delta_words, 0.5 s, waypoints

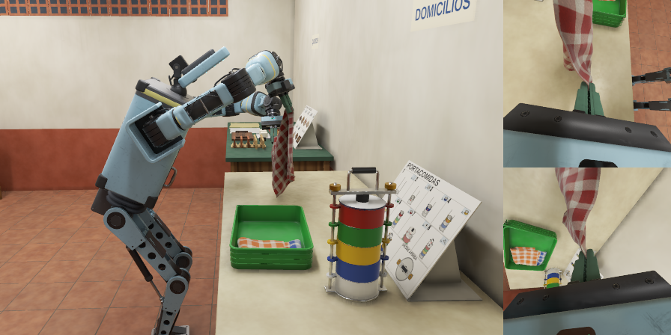R 156 182 1628, 39 90 -21, 72 -17 67, 2. L 103 343 1800, 0 77 -64, -100 6 7, 2. Base. Camera 580, 0 25 97, 100 0 0

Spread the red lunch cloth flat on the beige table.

R right 37 down 21 near 13 tipaway 5 cw 12 close 1 L right 68 up 31 away 33 tipaway 15 ccw 5 tipright 4 close 2 B500500500
